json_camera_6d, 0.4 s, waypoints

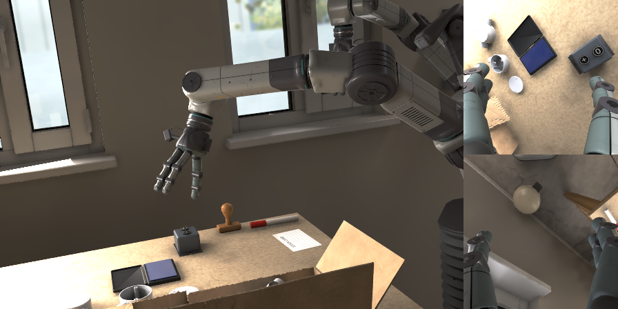R 345 -202 1594, 10 97 22, -49 24 -84, 126, tips 0 -75 146, 12 74 147, -12 74 147. L -120 82 1233, -28 96 -5, 42 17 89, 126, tips 0 75 145, 12 -74 147, -12 -74 147. Camera 1327, -10 -97 -22
{"right": {"position": [0.345, -0.202, 1.594], "rotation": [0.865, 0.024, -0.502, -0.493, 0.236, -0.838], "gripper": 0.126, "thumb": [0.000, -0.075, 0.146], "index": [0.012, 0.074, 0.147], "middle": [-0.012, 0.074, 0.147]}, "left": {"position": [-0.120, 0.082, 1.233], "rotation": [-0.864, -0.226, 0.450, 0.419, 0.173, 0.891], "gripper": 0.126, "thumb": [0.000, 0.075, 0.145], "index": [0.012, -0.074, 0.147], "middle": [-0.012, -0.074, 0.147]}}

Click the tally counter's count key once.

{"right": {"position": [0.345, -0.202, 1.594], "rotation": [0.865, 0.025, -0.501, -0.493, 0.235, -0.838], "gripper": 0.126, "thumb": [0.000, -0.075, 0.146], "index": [0.012, 0.074, 0.147], "middle": [-0.012, 0.074, 0.147]}, "left": {"position": [-0.132, 0.109, 1.237], "rotation": [-0.864, -0.226, 0.450, 0.419, 0.173, 0.891], "gripper": 0.126, "thumb": [0.000, 0.075, 0.145], "index": [0.012, -0.074, 0.147], "middle": [-0.012, -0.074, 0.147]}}
